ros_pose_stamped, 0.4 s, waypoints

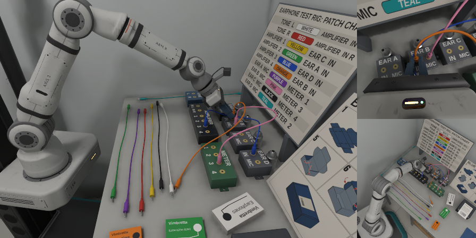R 718 196 857, 65 2 -76, 5 -100 1, 10. Camera 640 -533 1281, -14 84 -53, 99 15 -1
pose: {position: {x: 0.7184, y: 0.1962, z: 0.8573}, orientation: {x: -0.937, y: -0.023, z: -0.349, w: 0.003}}
gripper: {position: 0.0102}

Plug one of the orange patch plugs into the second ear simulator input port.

pose: {position: {x: 0.7189, y: 0.1973, z: 0.8562}, orientation: {x: -0.940, y: -0.024, z: -0.340, w: 0.002}}
gripper: {position: 0.0203}
